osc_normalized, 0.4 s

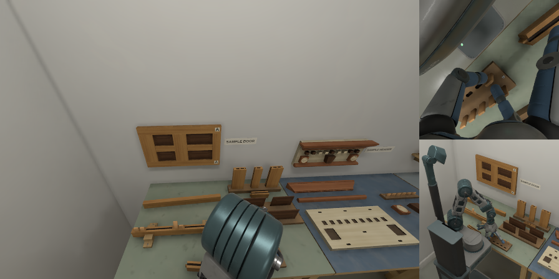R 258 -9 53, 0 1 -100, 100 0 0, 16, tips 0 -18 157, 124 0 138, 0 17 158, -124 0 138. Base. Camera 30 158 784, 85 -5 -52, -5 -100 0

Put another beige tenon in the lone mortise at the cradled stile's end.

[0.001, 0.000, -0.044, 0.000, 0.000, 0.000, 1.00, 0.000, 0.036, 0.001, 0.000, 0.000, 0.000, 0.000, -0.041, 0.001, 0.000, 0.000, 0.000, 0.000, 0.000, 0.000]
